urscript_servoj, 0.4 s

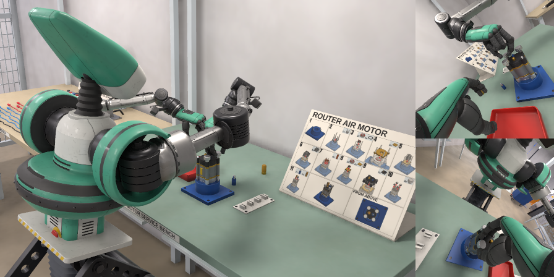R joints 104 6 -91 49 127 -114 -117, 496 -18 155, -1 -1 -100, -98 20 0, 20, tips 15 29 124, 24 63 125, 6 65 125, -10 41 66, -22 39 59. L joints 77 57 -66 93 116 -50 -47, 567 144 121, 15 -31 -94, -37 86 -34, 68, tips 15 -5 125, 24 -88 125, 6 -88 125, -10 -40 66, -22 -39 60. Torso joints 229. Base. Camera -512 -1039 722, 64 68 -34, 73 -68 1
servoj([1.8184, 0.1059, -1.5864, 0.8535, 2.2146, -1.9956, -2.0420]) # right
rq_move(203) # right
set_thumb([0.015, 0.029, 0.124]) # right
set_index([0.024, 0.063, 0.125]) # right
set_middle([0.006, 0.065, 0.125]) # right
set_ring([-0.010, 0.041, 0.066]) # right
set_little([-0.022, 0.039, 0.059]) # right
servoj([1.3424, 1.0033, -1.1601, 1.6239, 2.0280, -0.8755, -0.8159]) # left
rq_move(74) # left
set_thumb([0.015, -0.005, 0.125]) # left
set_index([0.024, -0.088, 0.125]) # left
set_middle([0.006, -0.088, 0.125]) # left
set_ring([-0.010, -0.040, 0.066]) # left
set_little([-0.022, -0.039, 0.060]) # left
set_torso([0.229])
set_base([0.000, 0.000, 0.0000])

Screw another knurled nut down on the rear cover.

servoj([1.8100, 0.1595, -1.5674, 0.9145, 2.2311, -1.9265, -1.9227]) # right
rq_move(252) # right
set_thumb([0.016, 0.038, 0.122]) # right
set_index([0.023, 0.059, 0.124]) # right
set_middle([0.006, 0.060, 0.124]) # right
set_ring([-0.010, 0.041, 0.065]) # right
set_little([-0.021, 0.039, 0.058]) # right
servoj([1.3433, 1.0020, -1.1609, 1.6238, 2.0264, -0.8753, -0.8141]) # left
set_thumb([0.015, -0.004, 0.125]) # left
set_little([-0.021, -0.039, 0.060]) # left
set_base([0.000, 0.000, 0.0001])
